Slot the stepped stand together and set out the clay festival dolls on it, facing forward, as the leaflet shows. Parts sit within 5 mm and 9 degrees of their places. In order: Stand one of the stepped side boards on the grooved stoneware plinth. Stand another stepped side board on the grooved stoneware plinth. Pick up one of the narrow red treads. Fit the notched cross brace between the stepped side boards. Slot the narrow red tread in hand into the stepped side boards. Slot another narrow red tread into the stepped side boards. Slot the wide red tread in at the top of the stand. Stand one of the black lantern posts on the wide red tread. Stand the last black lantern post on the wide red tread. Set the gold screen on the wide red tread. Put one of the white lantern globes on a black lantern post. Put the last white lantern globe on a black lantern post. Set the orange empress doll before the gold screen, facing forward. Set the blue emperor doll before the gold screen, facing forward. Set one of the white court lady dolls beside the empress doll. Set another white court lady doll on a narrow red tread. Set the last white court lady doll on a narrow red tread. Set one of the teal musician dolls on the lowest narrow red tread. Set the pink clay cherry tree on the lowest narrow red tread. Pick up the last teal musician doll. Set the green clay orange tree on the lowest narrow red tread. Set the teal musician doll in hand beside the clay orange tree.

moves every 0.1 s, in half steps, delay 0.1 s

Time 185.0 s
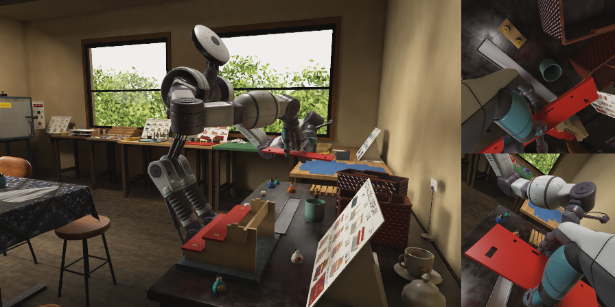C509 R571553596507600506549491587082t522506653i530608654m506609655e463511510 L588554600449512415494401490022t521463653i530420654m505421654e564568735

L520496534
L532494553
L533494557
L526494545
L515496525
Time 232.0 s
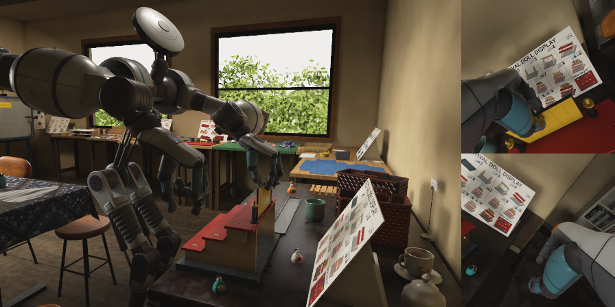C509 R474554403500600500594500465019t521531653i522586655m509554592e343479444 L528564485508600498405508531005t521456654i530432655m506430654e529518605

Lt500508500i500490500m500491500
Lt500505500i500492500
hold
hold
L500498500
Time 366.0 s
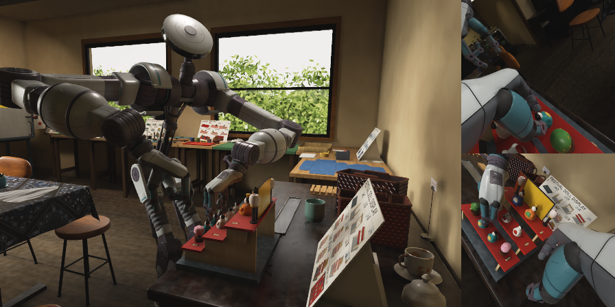C509 R458572452500600500600500508038t521518653i521598655m509555593e334490492 L488596509495600497570506571012t521464653i523419655m509446593e573534621

L499422521t500506500i499494500
L498414542501500499500t500510500i499491499e529452517
L497420564503500497500t500511500i498489500e534450528
L498430579503500497500t500511500i499489500
L496442591503500497500t500509500i499491500
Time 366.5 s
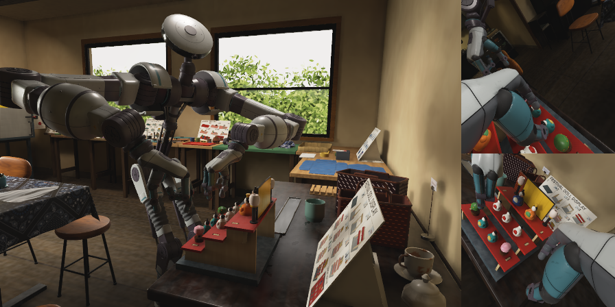C509 R458572452500600500600500508038t521518653i521598655m509555593e334490492 L487578520497600497570504571027t521475653i522409655m509446593e580523628

L496458599503500497500
L496474605504500499500
L496496602504500499500
L497512595504500499500e515496565
L497522572504502499500
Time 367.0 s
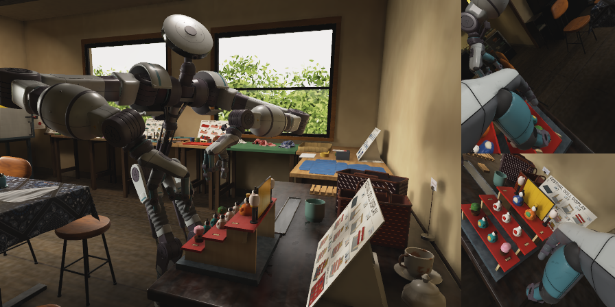C509 R458572452500600500600500508038t521518653i521598655m509555593e334490492 L486571548499600499570502572038t521482653i521402655m509446593e586520645

L498520545
L497514520
L500504506501500499500
hold
hold
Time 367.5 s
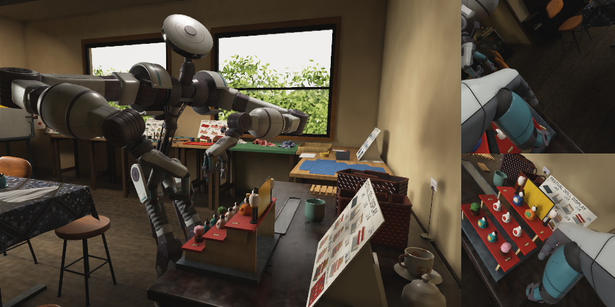C509 R458572452500600500600500508038t521518653i521598655m509555593e334490491 L486574554500600500570500571038t521482653i521402655m509446593e586521650

hold
hold
hold
hold
hold
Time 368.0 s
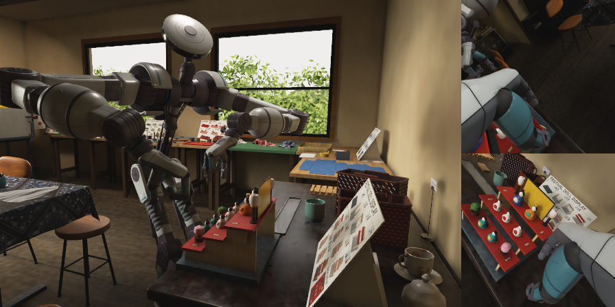C509 R458572452500600500600500508038t521518653i521598655m509555593e334490492 L486574554500600500570500571038t521482653i521402655m509446593e586521650

hold
hold
hold
hold
hold
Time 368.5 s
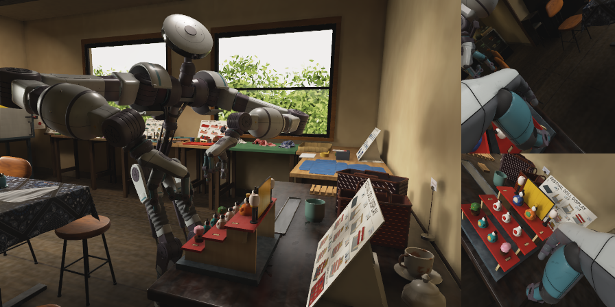C509 R458572452500600500600500508038t521518653i521598655m509555593e334490492 L486574554500600500570500571038t521482653i521402655m509446593e586521650

done
